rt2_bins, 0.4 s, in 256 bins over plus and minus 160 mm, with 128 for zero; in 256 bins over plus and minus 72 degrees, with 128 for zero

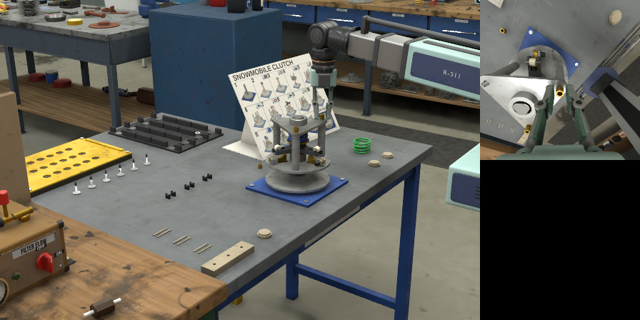R 640 -64 217, 0 0 -100, -81 -59 0, 20. Base. Camera -333 1516 795, 59 -72 -36, -78 -62 -2

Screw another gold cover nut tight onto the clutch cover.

0 128 128 128 128 128 128 254 128 128 128
